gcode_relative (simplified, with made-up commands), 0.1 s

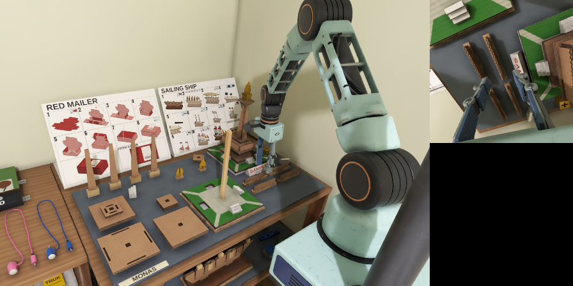R 487 -220 81, -1 -6 -100, 99 -12 0, 52. Base. Camera -141 525 674, 69 -55 -48, -59 -81 8

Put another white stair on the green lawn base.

G91 G1 X5.6 Y-24.9 Z1.4 A-1.8 B0.4 C-2.6 S52.0
